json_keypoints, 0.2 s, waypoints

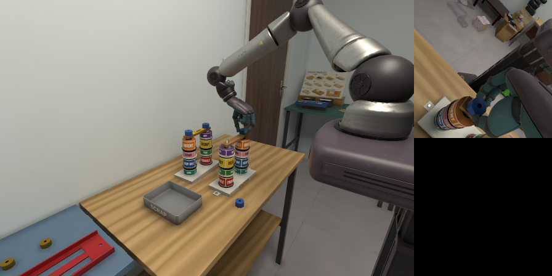R 458 -128 1012, -1 1 -100, -97 -24 1, 20, tips 14 28 124, 23 66 125, 5 60 125, -10 43 56, -22 42 51. Base. Camera 61 599 1283, 59 -73 -35, -78 -63 0
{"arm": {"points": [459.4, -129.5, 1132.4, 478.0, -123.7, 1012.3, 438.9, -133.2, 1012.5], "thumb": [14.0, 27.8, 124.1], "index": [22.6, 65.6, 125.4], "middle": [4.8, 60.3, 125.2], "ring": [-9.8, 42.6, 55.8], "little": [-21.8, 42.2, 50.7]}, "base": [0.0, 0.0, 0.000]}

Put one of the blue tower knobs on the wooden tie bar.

{"arm": {"points": [458.8, -130.9, 1131.8, 481.0, -129.7, 1011.9, 437.2, -131.5, 1011.8], "thumb": [17.0, 24.7, 124.1], "index": [21.5, 68.6, 125.4], "middle": [4.8, 62.3, 125.2], "ring": [-9.9, 42.7, 55.7], "little": [-21.4, 42.3, 50.6]}, "base": [-0.1, -0.2, 0.000]}
